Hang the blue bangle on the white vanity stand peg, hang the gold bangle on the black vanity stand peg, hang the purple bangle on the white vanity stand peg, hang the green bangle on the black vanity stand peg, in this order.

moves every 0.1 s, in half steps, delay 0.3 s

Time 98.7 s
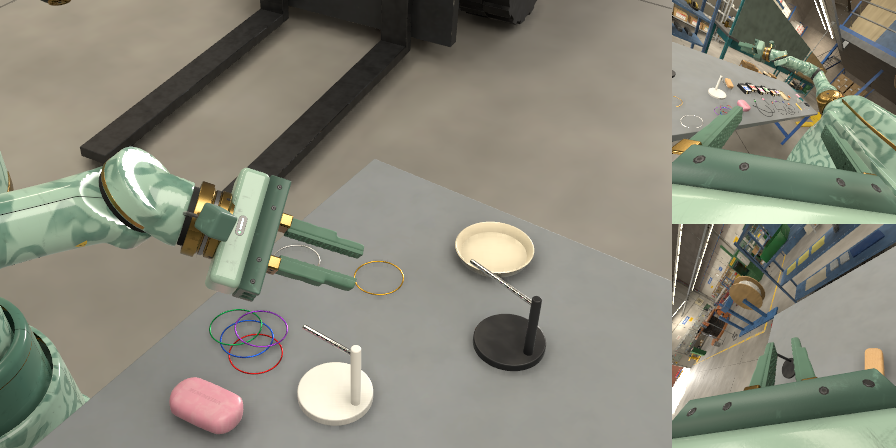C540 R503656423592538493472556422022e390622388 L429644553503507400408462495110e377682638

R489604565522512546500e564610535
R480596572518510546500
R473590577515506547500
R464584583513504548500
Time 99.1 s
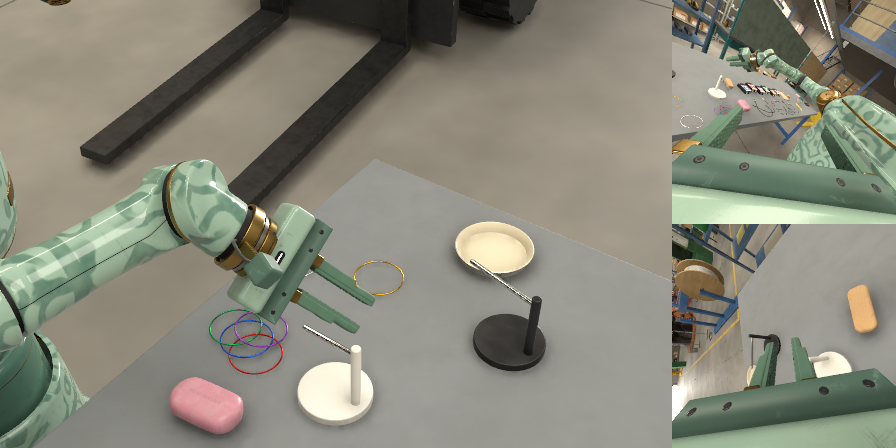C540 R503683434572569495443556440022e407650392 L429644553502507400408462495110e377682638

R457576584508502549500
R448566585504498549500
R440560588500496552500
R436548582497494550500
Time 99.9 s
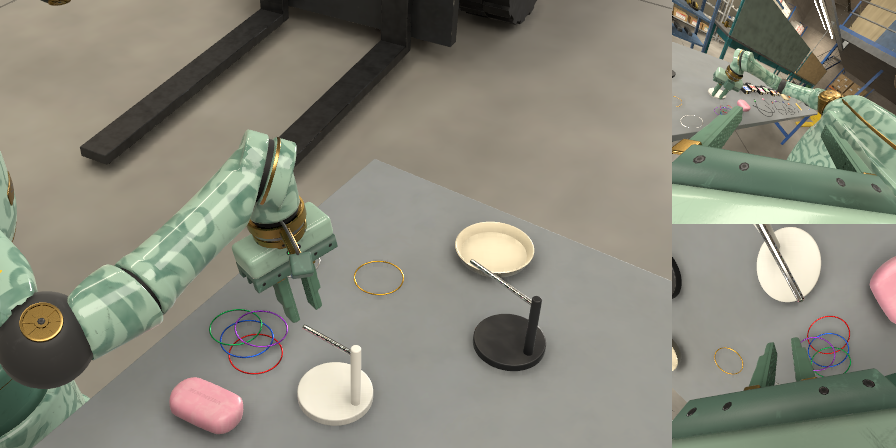C540 R486710467515599501418513444022e428668412 L429644553502507400408462495110e377682638

R492510503
R498506499
hold
hold
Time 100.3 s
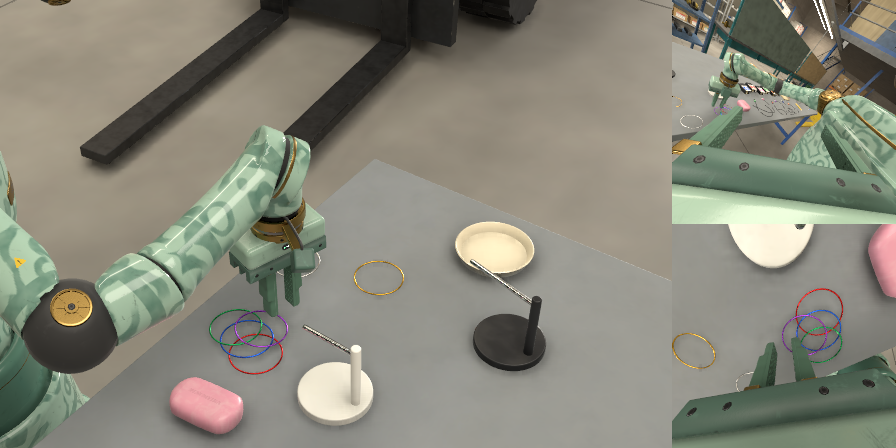C540 R480716473501600500420500440022e432670418 L429644553502507400408462495110e377682638

hold
R501508503
R502516505
R504526506
R506532507
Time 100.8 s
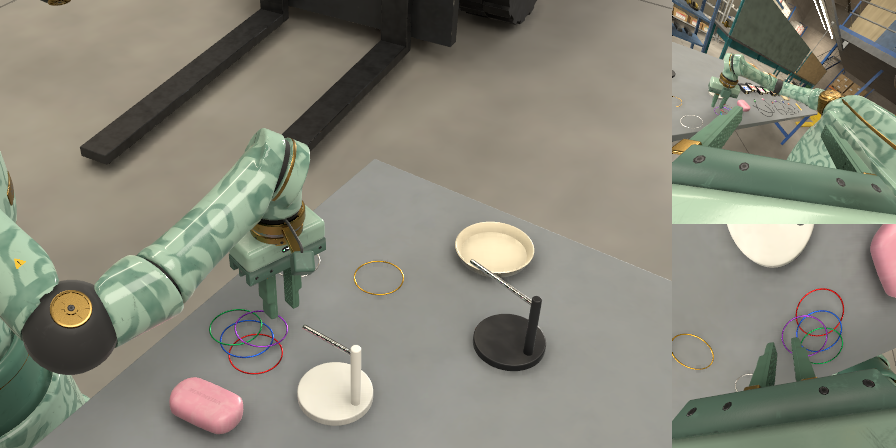C540 R480716473501600500420501440022e432670418 L429644553502507400408462495110e377682638

R514524512
R525512519
R538506528
R548506537501502498500
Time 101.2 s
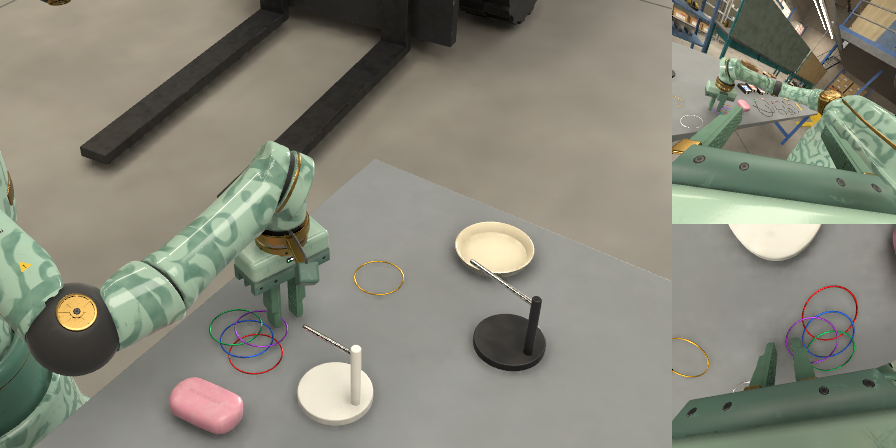C540 R481722474500600500420500440021e432673420 L429644553502507400408462495110e377682638

R551506540
R544506535 L502500501
R501500498
R503500499500500500500
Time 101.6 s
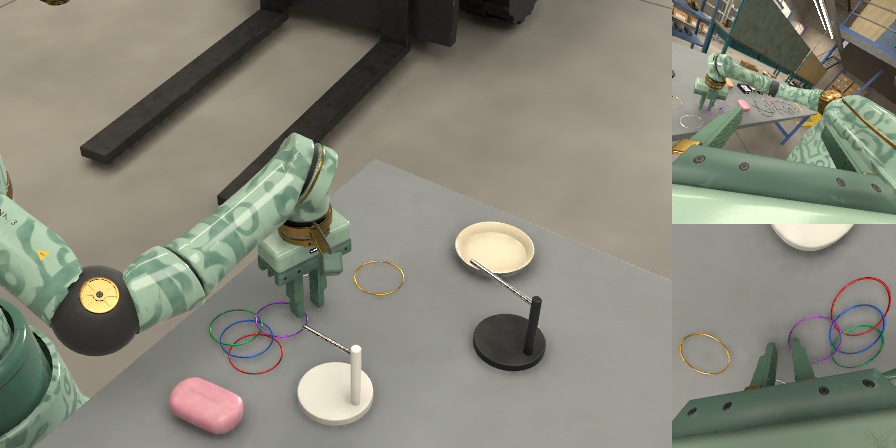C540 R488722480500600501420501441022e436674428 L429644553503507400408462495110e377682638

hold
hold
hold
R507500503 L500500500
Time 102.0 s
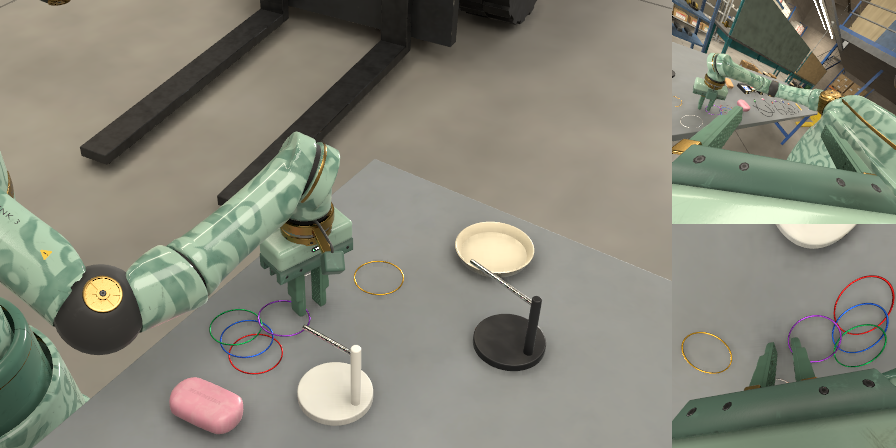C540 R489722480501600501420501440022e437674429 L429644553502507400408462495110e377682638

R513500510
R525500519
R531500525
R530500523
R519500516
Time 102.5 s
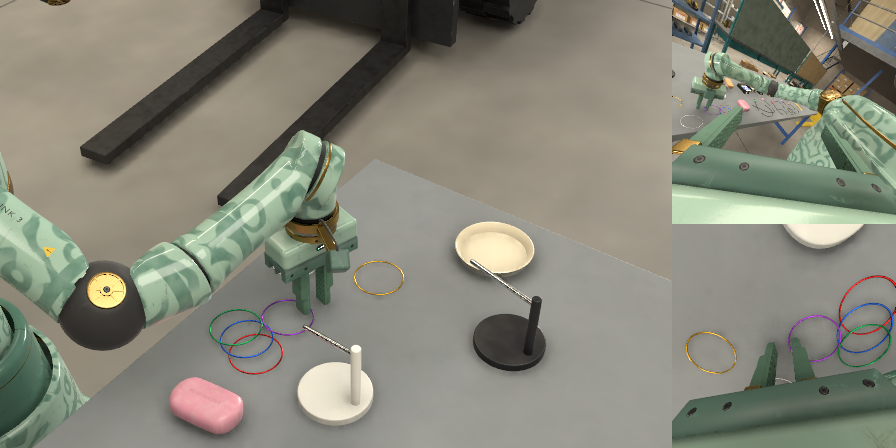C540 R490722481500600501420501441021e437674430 L429644553502507400408462495110e377682638

R510500508
R503500503
hold
hold
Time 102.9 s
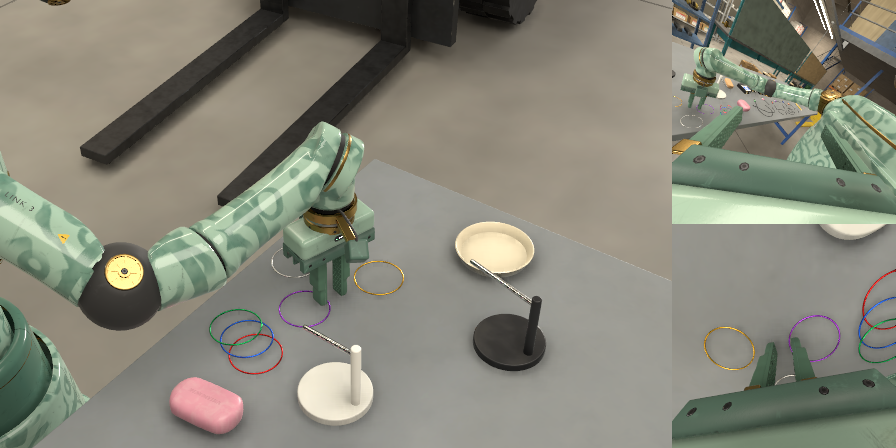C540 R496722485500600501420501441022e441674437 L429644553502507400408462495110e377682638

R497488497500500500540
R490474492500500500540
R469460475500502500540
R445456456500502500520
R428458443500504500500
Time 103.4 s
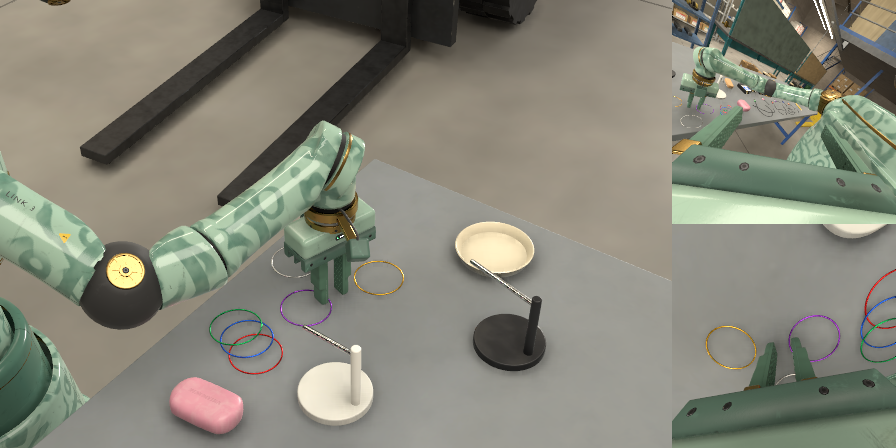C540 R495721485501600501420501441048e441673436 L429644553502507400408462495110e377682638

R420462437499504502500
R420476437498504504500
R424492443
R446516458499502502500
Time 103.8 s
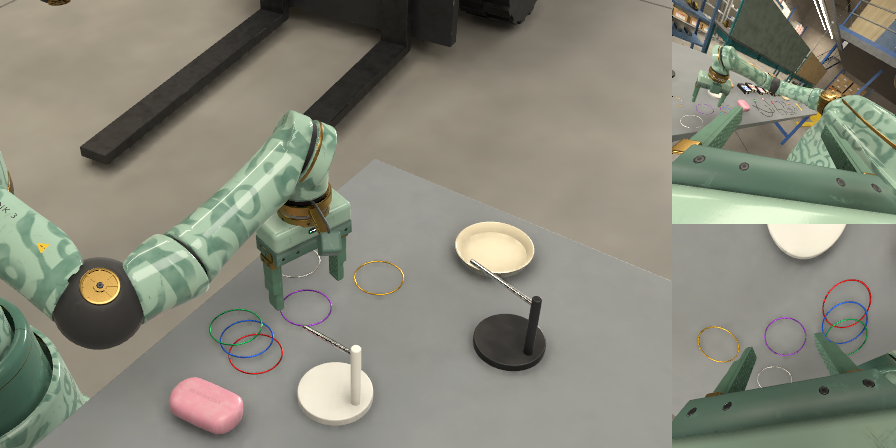C540 R484712476502600501418502442082e434667419 L429644553502507400408462495110e377682638

R467532476499502502500
R485530490
R495516496
hold
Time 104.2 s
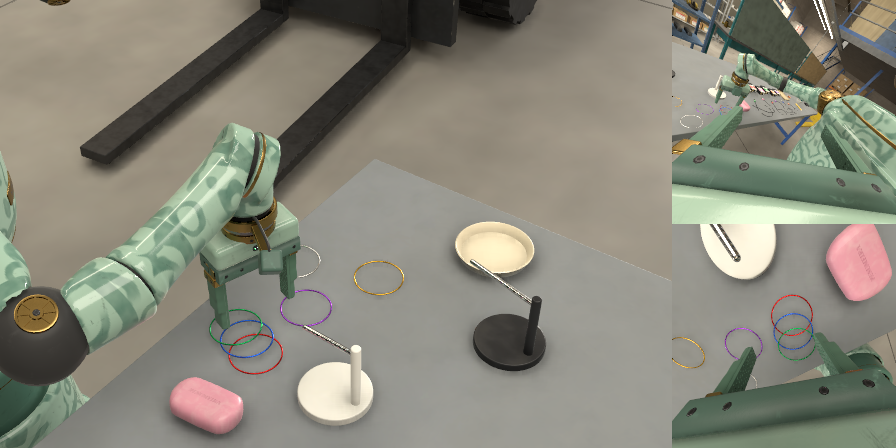C540 R471712466501600500417501444082e425665408 L429644553502507400408462495110e377682638

R498502499
hold
hold
hold
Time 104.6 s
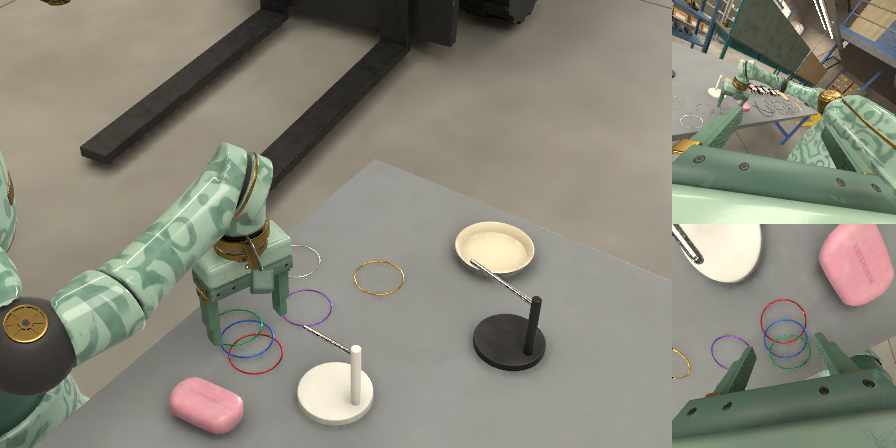C540 R470716465500600500417500444082e425666408 L429644553502507400408462495110e377682638

R497504501
R496512500
R496522500502500501500
R496528500503500499500
R497526501
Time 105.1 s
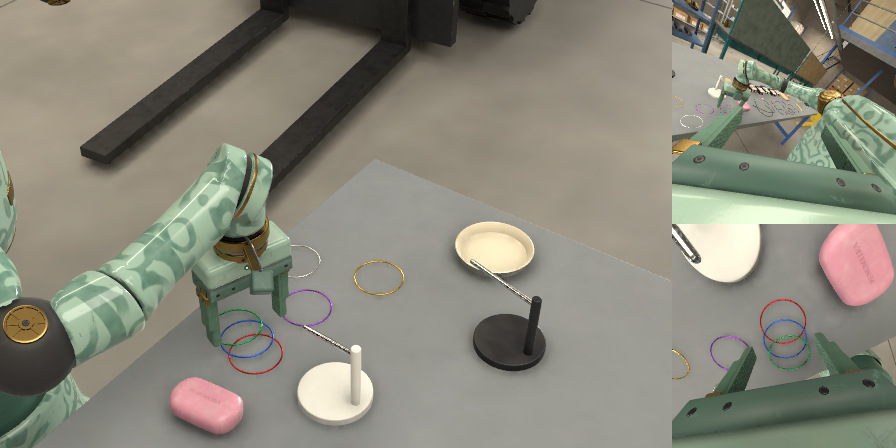C540 R469717465500600500417500444082e424666408 L429644553502507400408462495110e377682638

R497518501
R500508500
hold
R498502499
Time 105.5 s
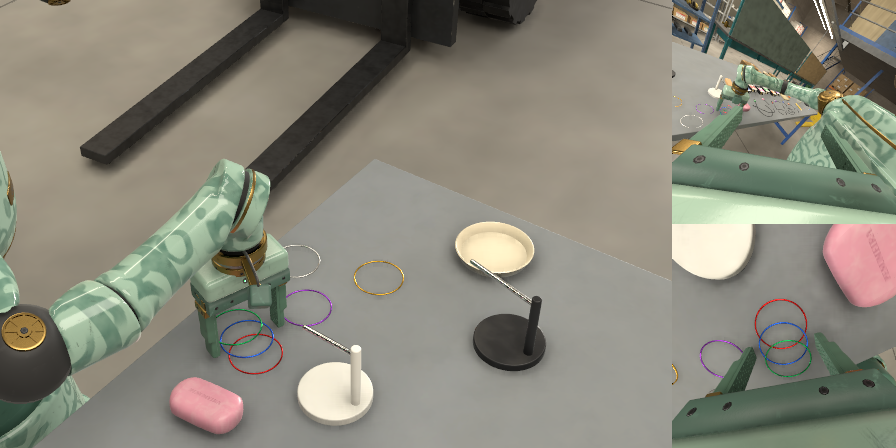C540 R469721465500600501417501444082e423668408 L429644553502507400408462495110e377682638

R498502499500498500481
hold
hold
hold
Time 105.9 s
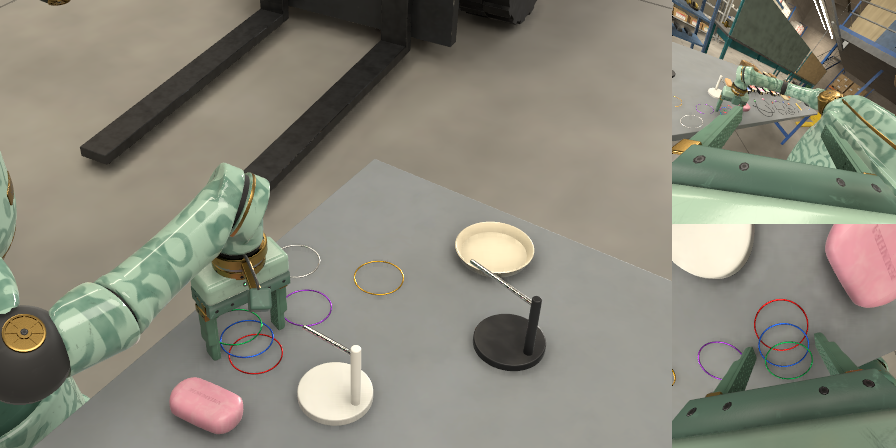C540 R469722465501600501417501444082e423669408 L429644553502507400408462495110e377682638

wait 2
R501486498500500500507
R504470495
R517456479
R528454462
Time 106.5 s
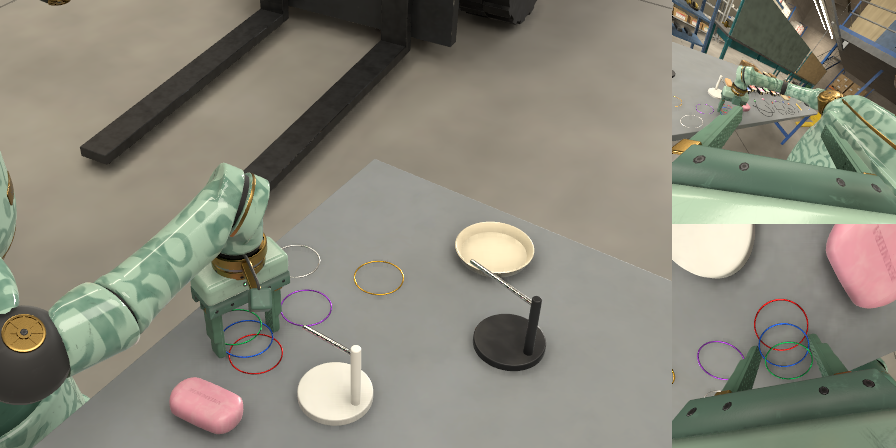C540 R469722465501600501418501443067e423669408 L429644553502507400408462495110e377682638

R534466453494498493500e497486492
R533484457484494485500
R528492464479490478500
R523490470474488474500
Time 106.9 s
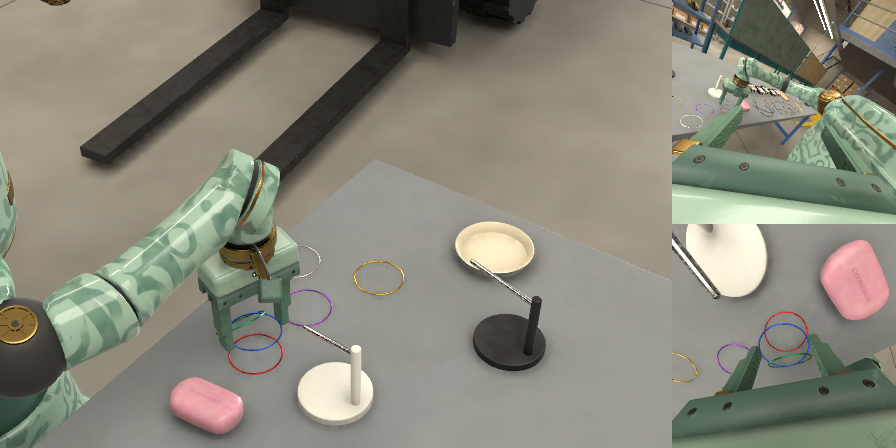C540 R473714460501600501418501443067e423664406 L429644553502507400408462495110e377682638

R510482485473488472500
R498474499473488470500
R486472514473488470500
R478478523473488472500
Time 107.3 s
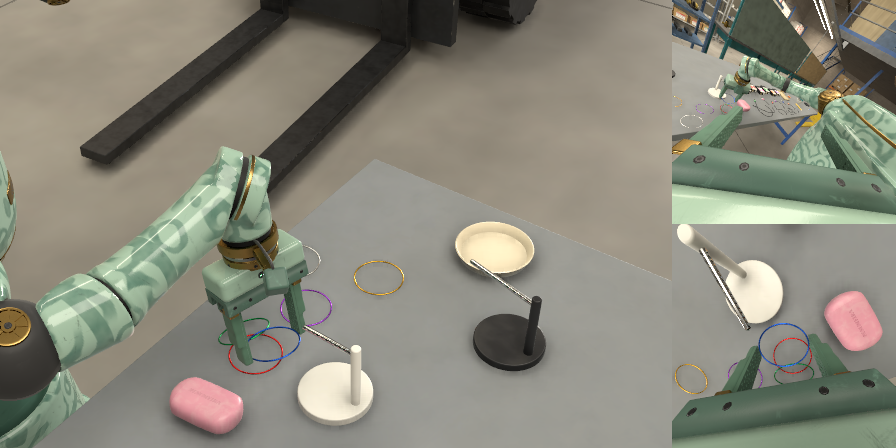C540 R479711452520597483423505436067e422664405 L429644553502507400408462495110e377682638

R475482529472488473500
R475482529474488474500
R479480526474488474500
R487478521474488474500e524506525
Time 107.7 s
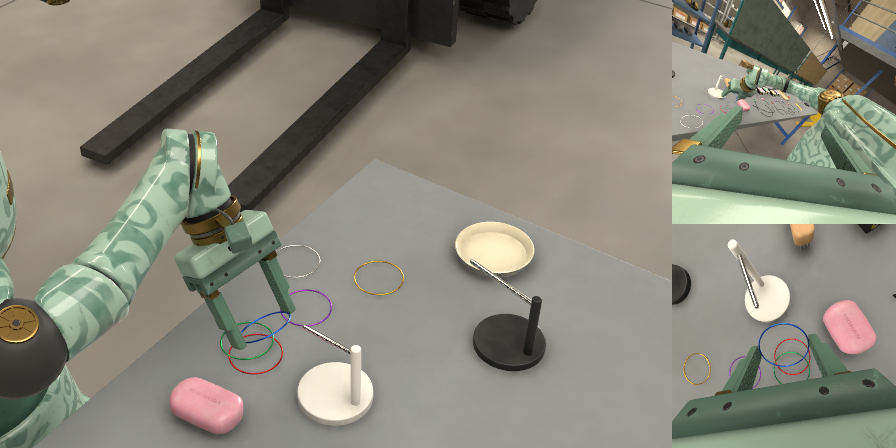C540 R475706456541585468430507429067e424665407 L429644553502507400408462495110e377682638

R506482507473486472500e517498516
R524490488473488472500
R531496478475488472500
R529498475476488475500
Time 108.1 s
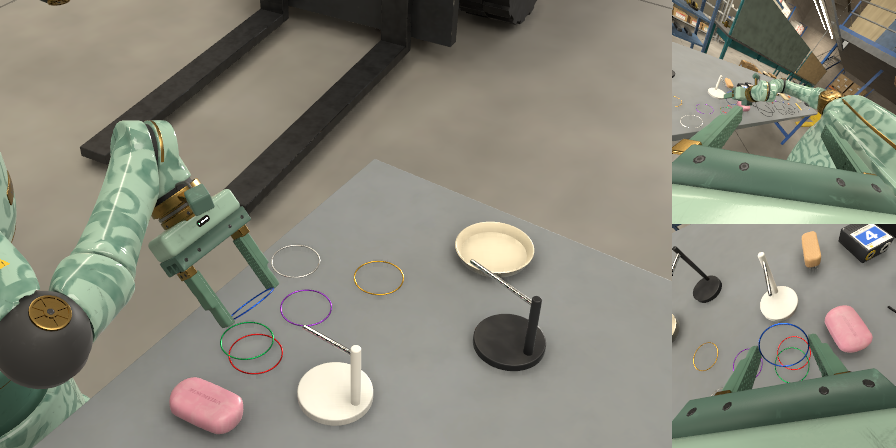C540 R473702460560568458438505421067e428666412 L429644553502507400408462495110e377682638

R526500478479488478500
R519500484483492482500
R513500490491496490500
R507500494
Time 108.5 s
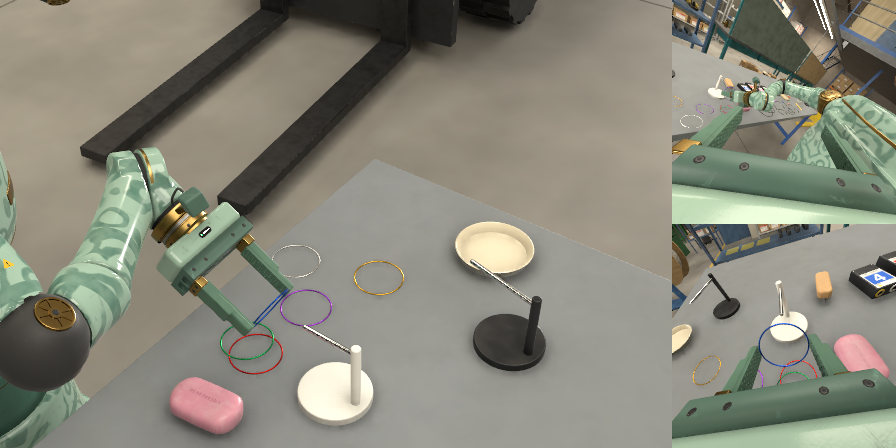C540 R479702455574548453446501416067e426667411 L429644553502507400408462495110e377682638

hold
hold
hold
R504500495498500499500
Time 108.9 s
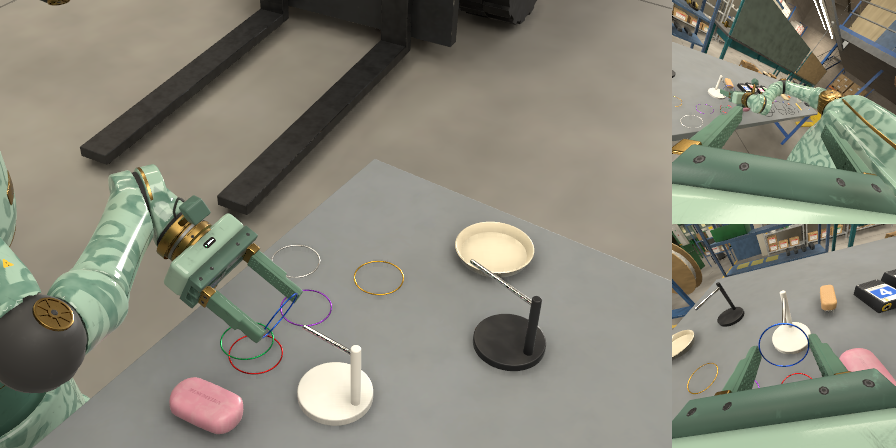C540 R481702454577542452447500415067e426667410 L429644553502507400408462495110e377682638

R511500489499500497500
R524502479498500495500
R534504470496498494500
R540504465494498493500
R545502464495500491500
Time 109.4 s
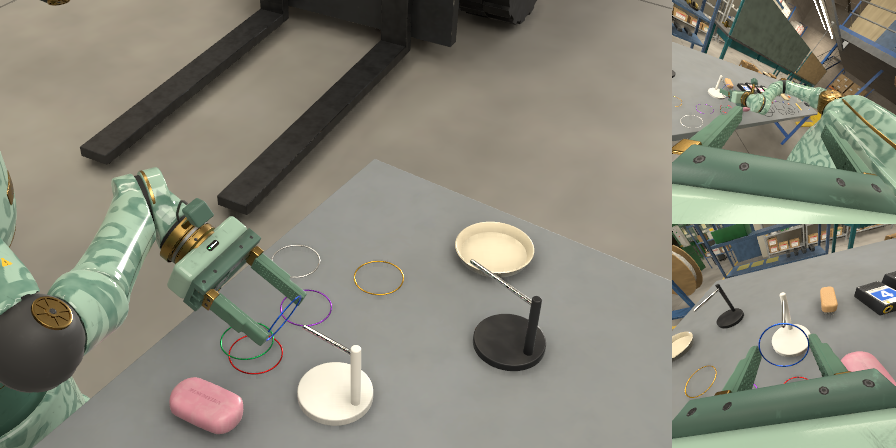C540 R483702453577541452447500415067e426666410 L429644553502507400408462495110e377682638

R541506467495500491500
R535514471496498494500
R523516481
R510514491501500498515
